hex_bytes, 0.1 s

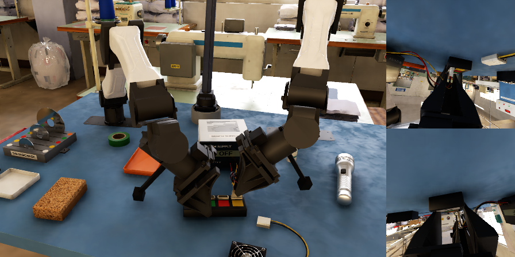R 26 442 547, 73 68 1, -1 0 100, 47. L 99 413 561, -79 61 0, 1 1 -100, 13. Camera 1255, 0 43 90, 100 0 0

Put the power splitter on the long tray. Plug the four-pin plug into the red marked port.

8008008008008008008068087FC809800800800D37
